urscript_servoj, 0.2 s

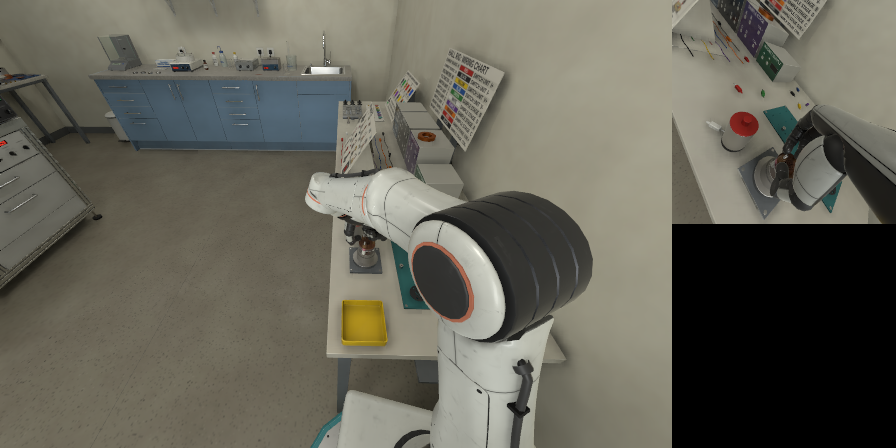R joints -36 17 104 -66 75 87, 589 212 97, 4 -3 -100, 66 -75 5, 8, tips 24 45 154, 25 87 156, 9 62 105, -14 57 94, -31 55 84. Torso joints 459. Camera 22 176 682, 72 17 -68, 23 -97 0
servoj([-0.6325, 0.2957, 1.8084, -1.1528, 1.3025, 1.5121])
rq_move(241)
set_thumb([0.024, 0.045, 0.154])
set_index([0.025, 0.087, 0.156])
set_middle([0.009, 0.062, 0.105])
set_ring([-0.014, 0.057, 0.094])
set_little([-0.031, 0.055, 0.084])
set_torso([0.459])

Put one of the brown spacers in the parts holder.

servoj([-0.6324, 0.3026, 1.8152, -1.1537, 1.2889, 1.5281])
rq_move(247)
set_thumb([0.024, 0.047, 0.154])
set_index([0.025, 0.084, 0.155])
set_middle([0.009, 0.062, 0.103])
set_ring([-0.014, 0.057, 0.092])
set_little([-0.030, 0.055, 0.083])
